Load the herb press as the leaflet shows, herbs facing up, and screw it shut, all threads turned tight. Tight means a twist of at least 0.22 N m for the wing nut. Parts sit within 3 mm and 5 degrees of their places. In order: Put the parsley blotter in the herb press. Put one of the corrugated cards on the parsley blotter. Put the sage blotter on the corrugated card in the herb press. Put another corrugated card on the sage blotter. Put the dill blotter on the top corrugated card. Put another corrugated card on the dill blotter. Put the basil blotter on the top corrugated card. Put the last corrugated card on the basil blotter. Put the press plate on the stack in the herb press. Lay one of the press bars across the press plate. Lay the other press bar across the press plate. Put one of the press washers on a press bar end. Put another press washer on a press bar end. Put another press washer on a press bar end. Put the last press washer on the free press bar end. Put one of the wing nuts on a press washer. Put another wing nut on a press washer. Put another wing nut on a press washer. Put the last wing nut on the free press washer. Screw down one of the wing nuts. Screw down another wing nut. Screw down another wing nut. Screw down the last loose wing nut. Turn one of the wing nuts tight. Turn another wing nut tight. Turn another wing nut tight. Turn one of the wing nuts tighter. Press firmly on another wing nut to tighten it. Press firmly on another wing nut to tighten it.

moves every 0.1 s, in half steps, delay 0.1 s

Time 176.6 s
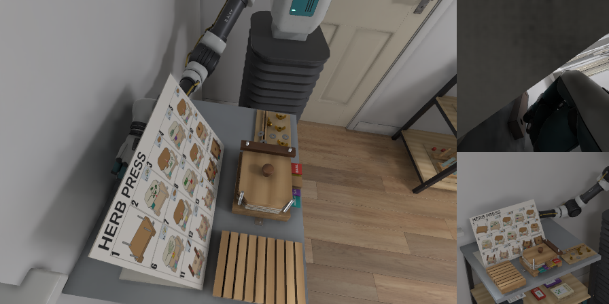C554 R443646321458571444531453417000t521544580i518548625m506544575r490540567l478538560e489620440

hold
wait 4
R504494505
hold
hold
hold
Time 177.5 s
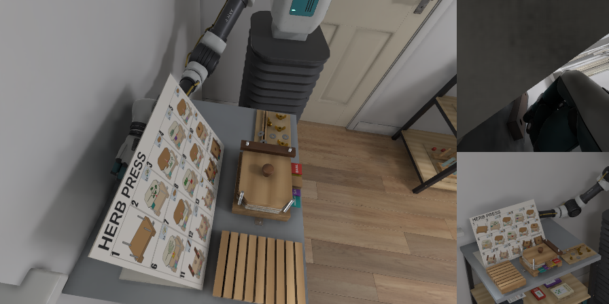C554 R443646321458572444531453417000t521544580i518548625m506544575r490540567l478538560e490620440

hold
R501502502501498502500
R501506502
R501504504
R503502503
hold
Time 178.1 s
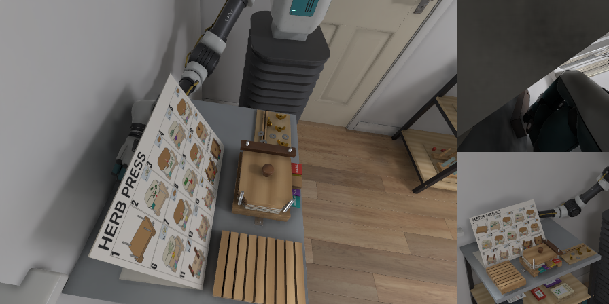C554 R442648321458571444532454417000t521544580i518548625m506544575r490540567l478538560e489620439

hold
Ri499500500
hold
Ri500499500
R502498501
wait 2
R503498503
R504498505
R503500510
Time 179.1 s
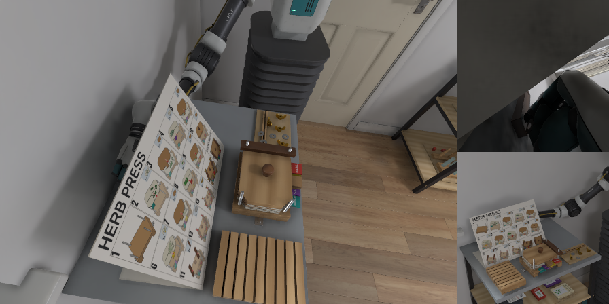C554 R442648321458571444532454417000t521544580i517549625m506544575r490540567l478538560e490620439

R504498515i500498499
R506498521499502498500
R508498529
R509498535499504498500i501495499
R509498541499504498500
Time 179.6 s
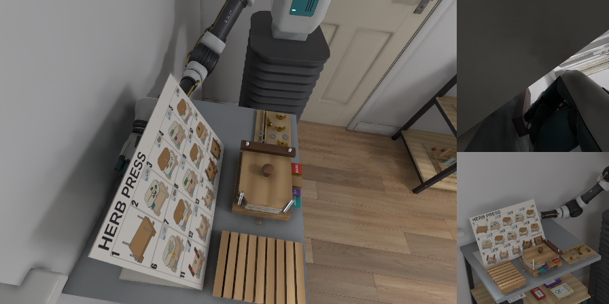C554 R443648326458572444530453417000t521544580i517549625m506544575r490540567l478538560e489623444

R510498545499504498500i501494498
R512500551499504498500i500496499
R512500553501506498500i500496499
R512500553i500497499
R512500553499504498500
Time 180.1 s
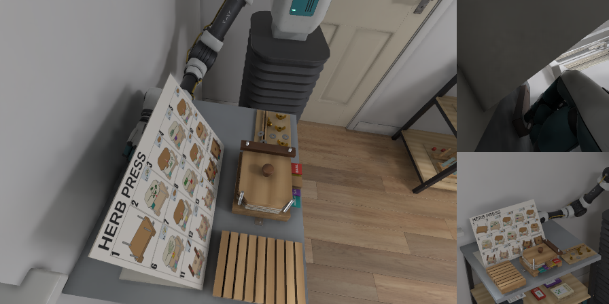C554 R446648337457572446526452416000t521544580i517548625m506544575r490540567l478538560e486628457

R512500553499504498500
R512500553499506496500
R512500553501506498500i500496498
R513500555501508498500
R512500553499510498500i501495498
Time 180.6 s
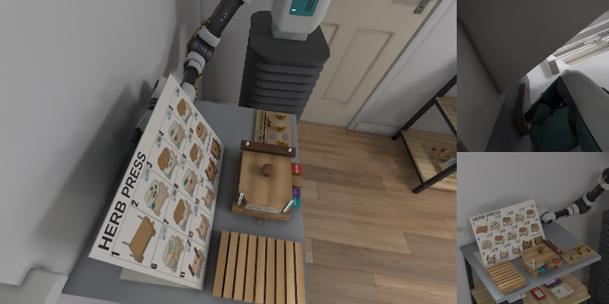C554 R448648350456573448521452415000t521544580i517549625m506544575r490540567l478538560e483629471

R512500553499514498500i500499500
R512500553501516498500
R512498553501518498500i500496499
R514498550499518498500i501492497
R514500550499518498500i501492497
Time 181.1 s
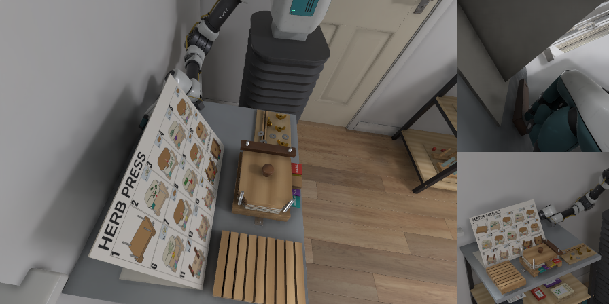C554 R451648363451574454509451413000t521544580i517550625m506544575r490540567l478538560e481629484

R514500550499518498500i501493497
R512500551501518498500
R512500551502518499500i501495498
R512500551502518499500i500497499
R512500551499518498500
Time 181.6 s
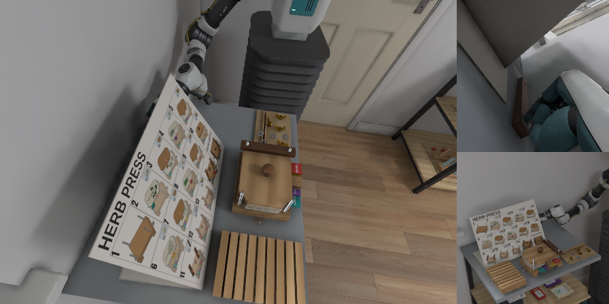C554 R453648376446575462495451413000t521544580i517547624m506544575r490540567l478538560e480627494

R514500550499518498500
R514500550499516498500i501495498
R514500550499516498500
R512500553500516500500i501494497
R512500553500516500500
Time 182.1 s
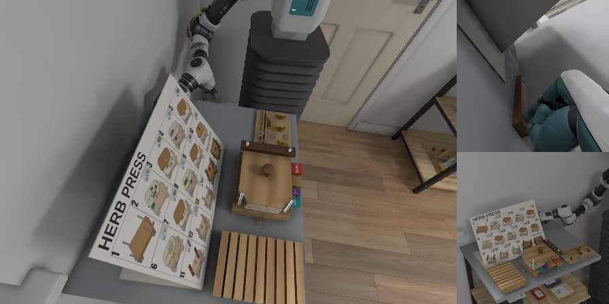C554 R456648388442575469482451415000t521544580i517547624m506544575r490540567l478538560e481626503

R512500551502514499500
R512500551501514498500i500497499
R512500551499514498500
R512500551500514500500i501495498
R512500551500514500500i501493497
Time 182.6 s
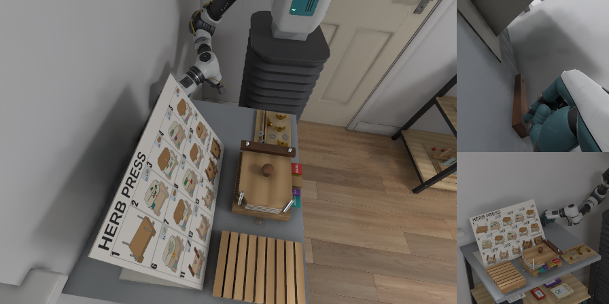C554 R459648401439576476471451418000t521544580i518546624m506544575r490540567l478538560e483623511

R511500549500514500500i501492497
R513500548499514498500i501492497
R512502544499512498500i502492496
R509502535500510500500i502492496
R504502524502508499500i501491496
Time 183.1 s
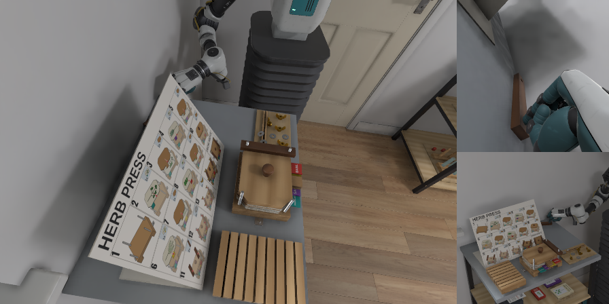C554 R461648413438576482462450422000t521544580i520543623m506544575r490540567l478538560e486622519

R504504514i498493497
hold
R501502502
Ri500496498
Ri500497498
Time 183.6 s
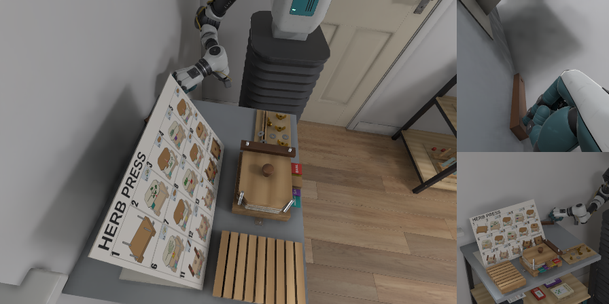C554 R462648416438576484460451423000t521543580i519542622m506544575r490540567l478538560e488622521

Ri500498498
Ri499499499
R502502499
R506500498501498502500i499499499
R514498498501492502500
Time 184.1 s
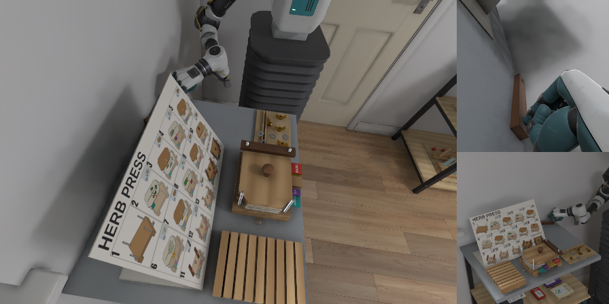C554 R462648416437576484460451423000t521544580i518543622m506544575r490540567l478538560e488622521

R522498498500488500500
R531498498500484500500
R537498498500480500500
R545498496500476500500i500498499
R548498495500472500500i500497499
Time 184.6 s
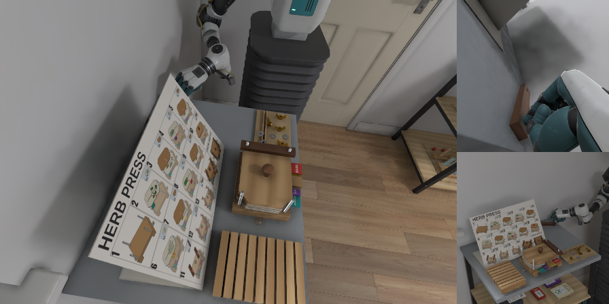C554 R468648415440576476471451418000t521544580i518543622m506544575r490540567l478538560e490621525

R551500496500472500500i500497499
R551500496500470500500i500496498
R553500496500470500500i500496498
R553500496500470500500
R553500496501470498500i500497498
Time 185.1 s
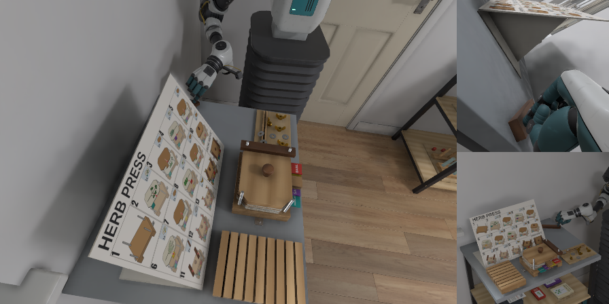C554 R481648414447576461493451413000t521544580i519540621m506544575r490540567l478538560e492617531

R550502495501470498500
R550502495500472500500i500497499
R548500495500474500500
R542500495500478500500
R531500493500482500500
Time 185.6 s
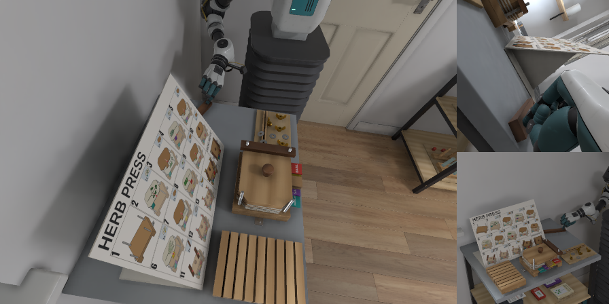C554 R493648413458576450513451414000t521544580i519540621m506544575r490540567l478538560e494615535

R519500495500488500500
Ri500498499
R505500496
Ri500499499
Ri500500499
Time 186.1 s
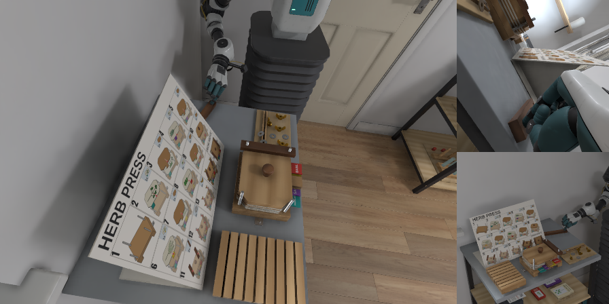C554 R497648413462576447520451415000t521544580i519540621m506544575r490540567l478538560e493614535

Ri499500500
hold
R503498497
R502496493
R501492489
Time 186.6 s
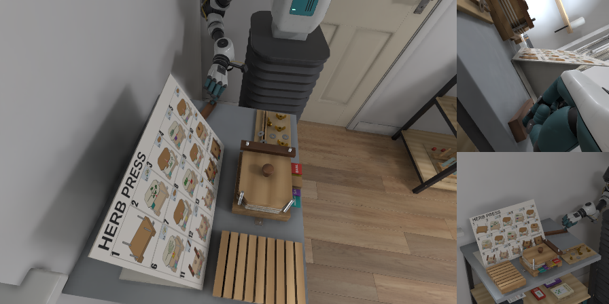C554 R497648413462576447520451415000t521544580i519540621m506544575r490540567l478538560e494614536

R500486485i499500500
R500480485i499501500
R500480485i499506502
R503484487i499507503
R504490491
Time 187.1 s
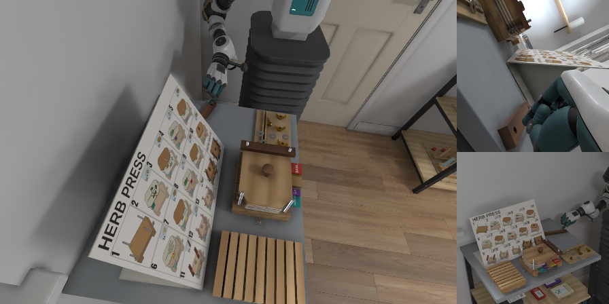C554 R496644410462576447519451415000t521544580i518544623m506544575r490540567l478538560e495617534

hold
hold
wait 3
R504496499
R503486497e496488499
R503472497e502482499
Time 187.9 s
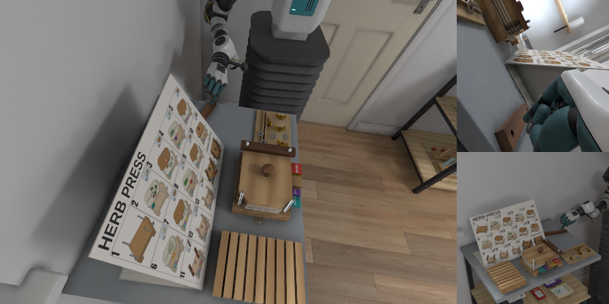C554 R496643410462576447519451415000t521544580i517548624m506544575r490540567l478538560e497618534

R503458497e511474501
R504452499e513470501
R503442497500500500500e508466500
R503448497e510466499
R503452497e513466501
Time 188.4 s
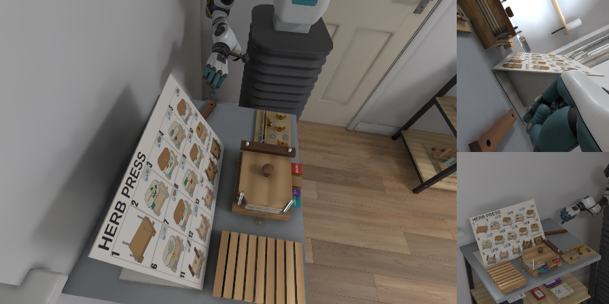C554 R496633410462576447519450415000t521544580i517548624m506544575r490540567l478538560e499612534

R503454497e515466500
R503454497e510464499
R503458497e510464499
R503458497e508462500
R503456497e508460500
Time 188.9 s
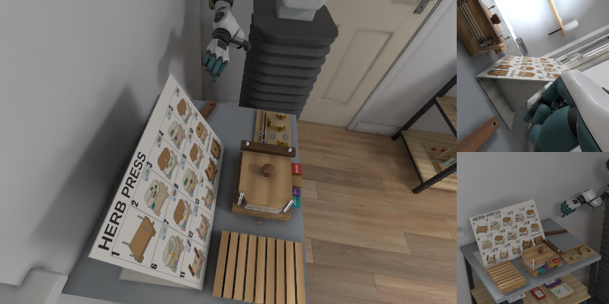C554 R496621410462576447519450415000t521544580i517548624m506544575r490540567l478538560e503603534

R503452497e506458500
R503454497e506458500
R504454499e504458499
R504456499e502458499
R503458497502500499500e502460499
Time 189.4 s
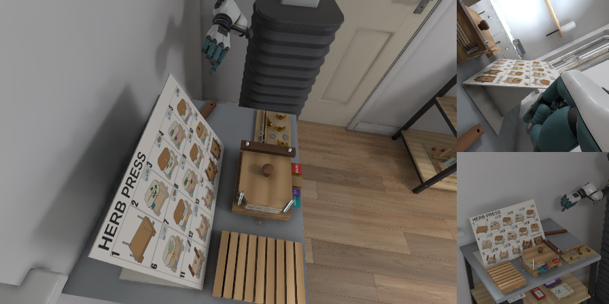C554 R496610410462576447519450415000t521544580i517548624m506544575r490540567l478538560e505593534

R503458497e501458498
R505458496e502456499
R505468496e504456501
R503480497e502470501
hold
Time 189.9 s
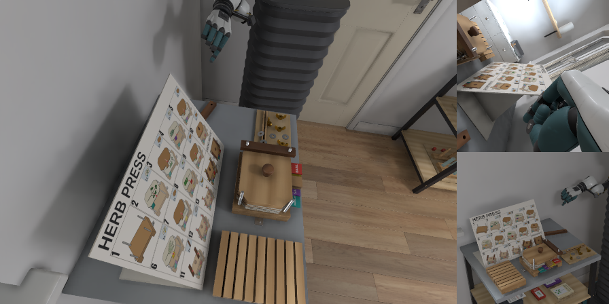C554 R496600410462576447519451415000t521544580i517548624m506544575r490540567l478538560e507583534

hold
hold
hold
hold
hold
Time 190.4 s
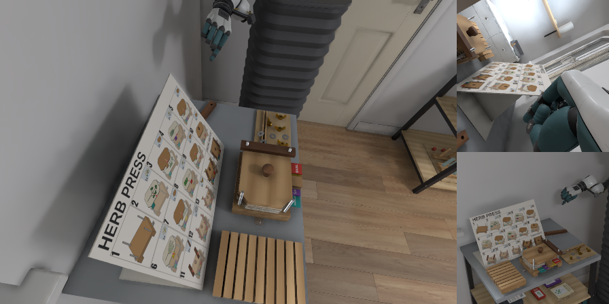C554 R496599410462576448519451415000t521544580i517548624m506544575r490540567l478538560e507581534

Rt500500504i499505502m500500501
Rt498496522i499522504m499502515
Rt496476540i501539503m499514536
Rt495452537i505546500m500545546
Rt496450519i506537497m501558532l501501500
Rt498469503i504522496m501540512
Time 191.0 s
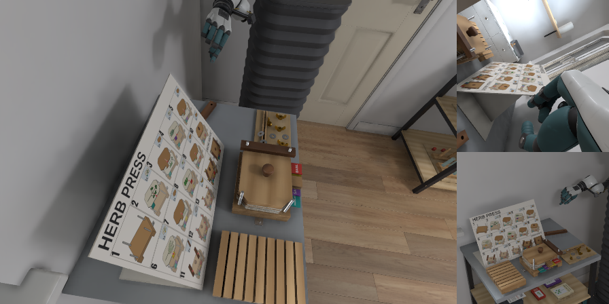C554 R496599410462576448519451415035t517522621i518582629m505560613r490540567l478538560e507581534

Rt499486498i503511497m501522501
hold
hold
hold
B500504500
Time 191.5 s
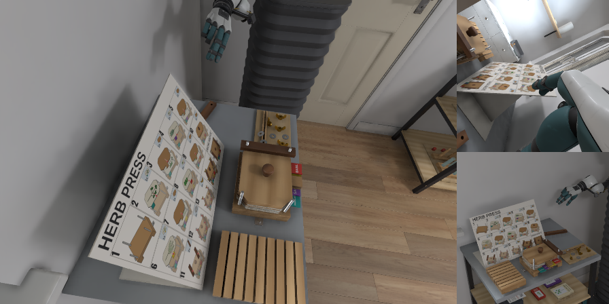C554 R496599410462576448519451415096t515488623i524606624m506606626r490540567l479539560e507581534

B501515500
B501528500
B501540499
B502549499
B502556499
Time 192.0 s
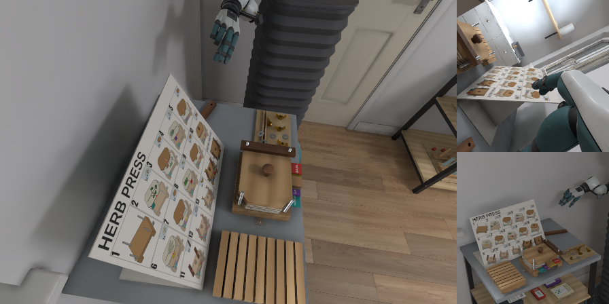C554 R505599409462576448519451415096t515488623i524606624m506606626r490540567l479539560e519582533

B502557499
B502555499
B502550499
B501542499
B501531499
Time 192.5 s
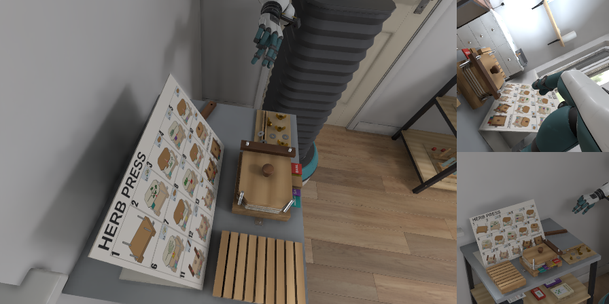C554 R536599407461576448519451415096t515488623i524606624m506606626r490540567l479539560e546581531

B501518500
B502508500
B508508500
B518516500
B529526500
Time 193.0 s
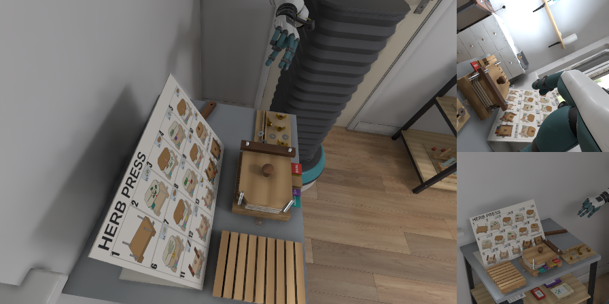C554 R545599406462576448518451415096t515488623i524606624m506606626r490540567l479539560e556581529

B537534499
B543540499
B545542500
B543541500
B538536500
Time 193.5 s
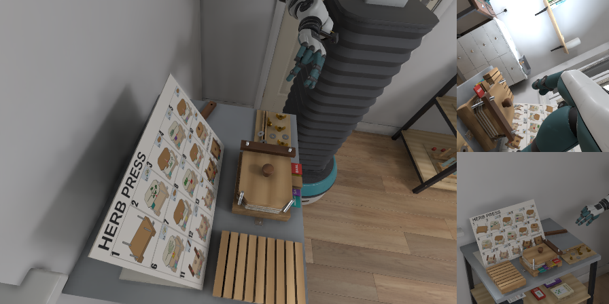C554 R563599384461576448518451415096t515488623i524606624m506606626r490540567l479539560e575582508

B532530499
B523521499
B513511500
hold
hold
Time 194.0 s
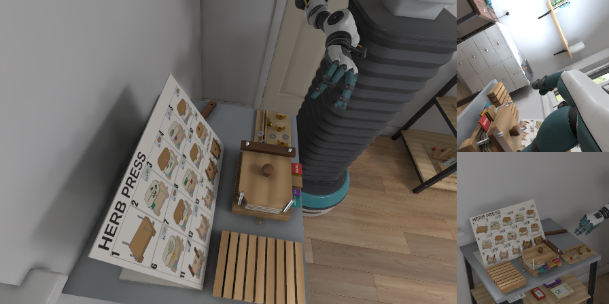C554 R577599368461576448518452414096t515488623i524606624m506606626r490540567l479539560e587581493

hold
hold
hold
hold
hold
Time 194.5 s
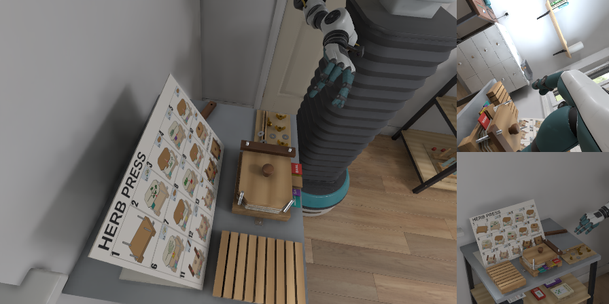C554 R575599369462576448518451415096t515488623i524606624m506606626r490540567l479539560e587581493

hold
hold
E498501
E482507
E453519
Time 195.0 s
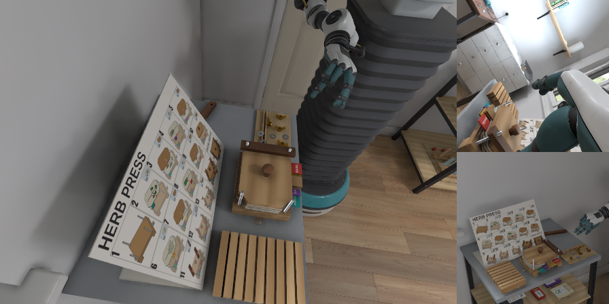C554 R575599369461576448518451415096t515488623i524606624m506606626r490540567l479539560e587581493

E419533
E390544
E376550
E377549
E396542
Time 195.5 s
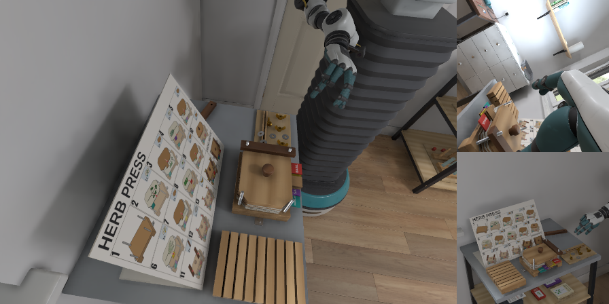C554 R575599369461576448518451415096t515488623i524606624m506606626r490540567l479539560e587581493

E428529
hold
hold
hold
hold
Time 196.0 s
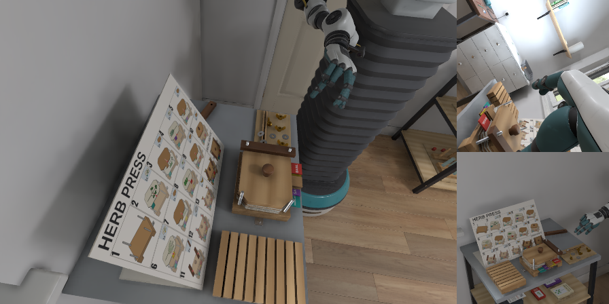C554 R575599369461576448518451415096t515488623i524606624m506606626r490540567l479539560e587581493

hold
hold
R502500496501502498500t500502501i500499501m500499500
R497512496504506493500t500516501i500488501m500488499
R488528496510512485500i500486501
R472552497518522471500t500512500i500487500m500489499
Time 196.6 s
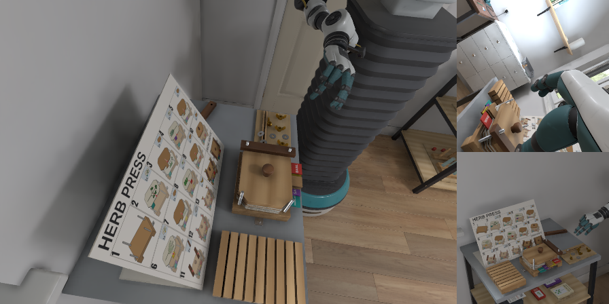C554 R575601369463578450514452414088t515495624i524598625m506599625r490540567l479539560e587581492

R458570498523532460500i500488500m500488500
R440580502527542458500t500500498i500488500m500488500
R428582507527548458500t500502498i500488500m500488500
R419576511525554461500t500510500i500495500m500495500
R414568518523558465500t500512500i500497500m500495500
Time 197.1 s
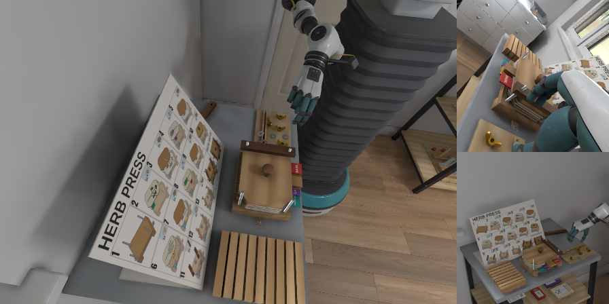C554 R561621371482596478471473408059t515506624i524578625m506581625r490540567l479539560e574580485

R407560521520562470500t500502500i500498500m500499500r500500499l500500499
R403554525518566475500t501507499i500493499m500493499r500500498l500500498
R398548530515568481500t500502500i500499500m500499500r500500499l500500499
R396540533513570484500t501513498i499495499m500495499r500500499l500500499
R395532535510570490500t500501500i500503500m500501500r500500501l500500501
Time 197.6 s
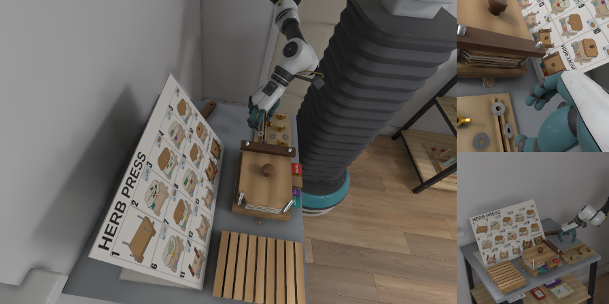C554 R536636379500600498422499438043t515517624i524574625m506576625r490540565l479539559e558574476

R394526537508572493500m500501501
R394520541506572497500t499496501
R398512543504572500500
R400506547503572504500
R405500547501570507500
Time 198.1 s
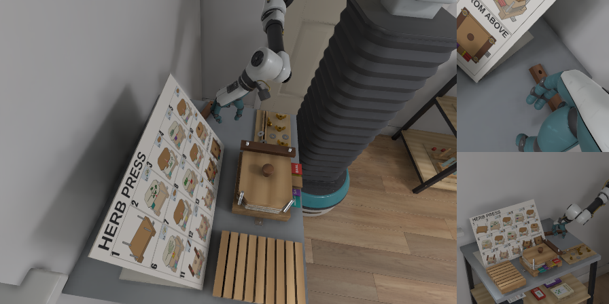C554 R509642389506600502400506496044t515518624i524576625m506576625r490540566l478539560e549569467

R415500545500564509500
R432502539500554509500
R459506526502534505500
R479508514501518503500
R493504505501508503500
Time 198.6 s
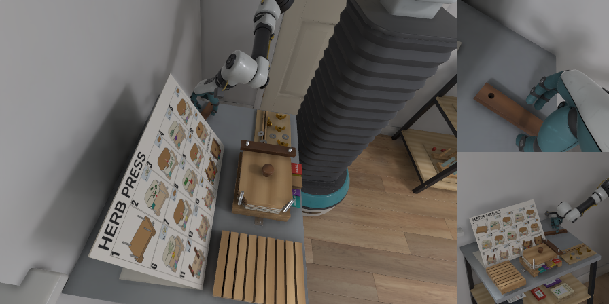C554 R492644399501600500409501541044t515518624i524576625m506576625r490540566l478539560e547569459

hold
R501498498
hold
hold
hold
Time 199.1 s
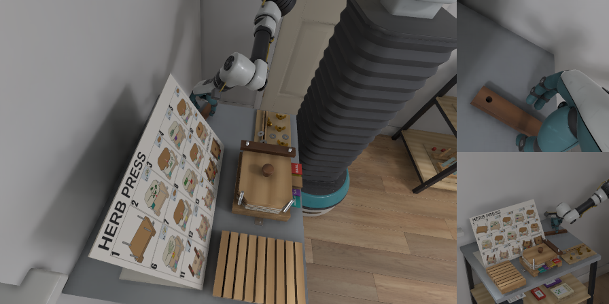C554 R491645399500600500410500543044t515518624i524576625m506576625r490540566l478539560e548570458

hold
hold
R504498497
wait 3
R498506499
R496516503
R499522502
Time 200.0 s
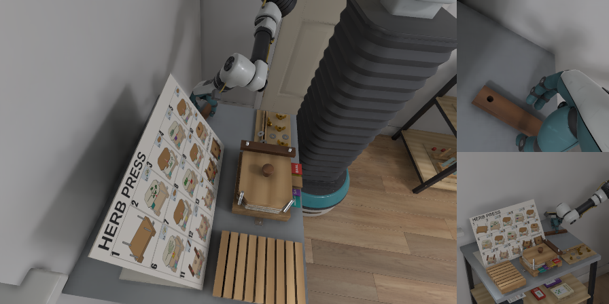C554 R490645399500600500410500543044t515518624i524576625m506576625r490540566l478539560e549571457

R500520500499498502500
R503510499
R503500499
hold
hold
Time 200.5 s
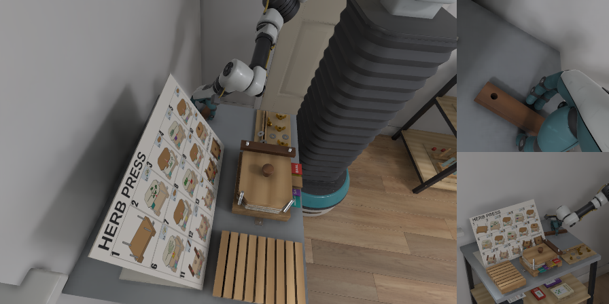C554 R490650399500600500409500542044t515518624i524576625m506576625r490540566l478539560e552574456

hold
Rt500506500i500496501m500495500
hold
Rt500506500i500495500m500495500
Rt500505500i500494500m500495500
Rt500504500i500494500m500495500
Rt500504500i500494500m500495500
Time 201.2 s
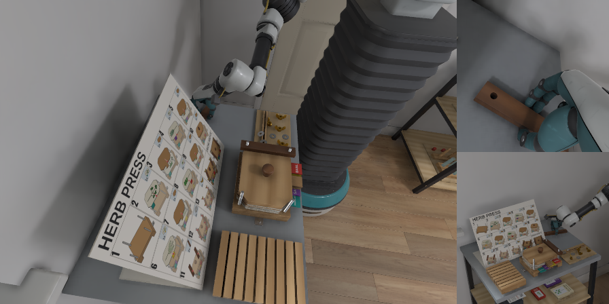C554 R490650399500600500409500542030t515525624i524570626m506570626r490540566l478539560e552574456

Rt500505500i500494500m500494500
Rt500505499i500497499m500498499
Rt501515496i499493498m500494497r500501498l501500498
Rt502524492i498489496m500490495r500500497
Rt503526491i498487496m499488495r500500497l501500497
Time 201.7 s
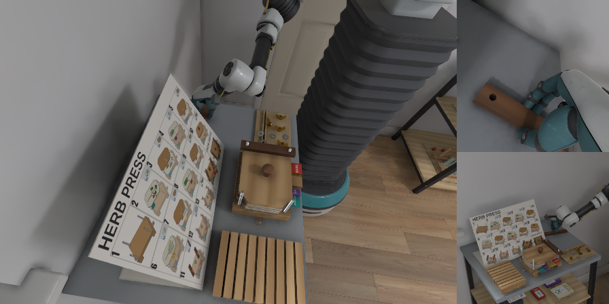C554 R490650399500600500409500542024t515527625i524566626m506566625r490540566l479539559e552574456

Rt503526491i498486496m499487495r500500497
Rr500500497l501500498
Rr500500497l500500498
Rr500500497l500500498
hold
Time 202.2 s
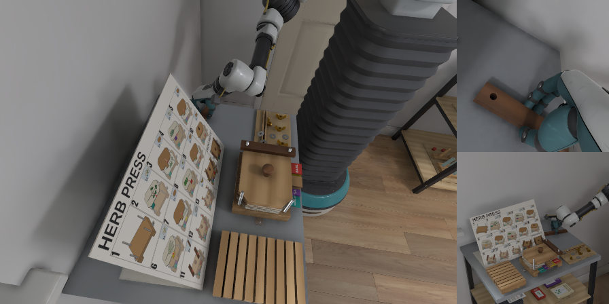C554 R490650399500600500409500542022t515528624i524565626m506565625r490540561l479539555e552574456

R503492499r500501497l500501498
R502482501
R507468508
R515454519r499501499l500501498
R532450533
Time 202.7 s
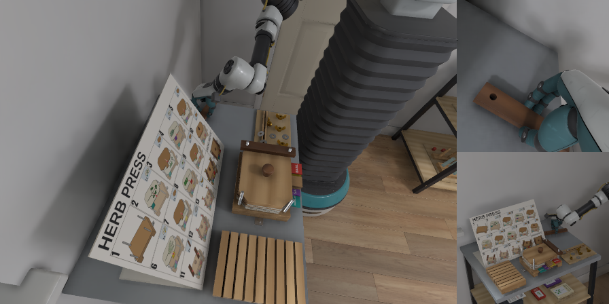C554 R490647400499600500409500542022t515528624i524565626m506565625r490541557l479540553e550572458

R545448542
R566452537r500501499
R584456522
R590462498500496496500
R578468476502492492500
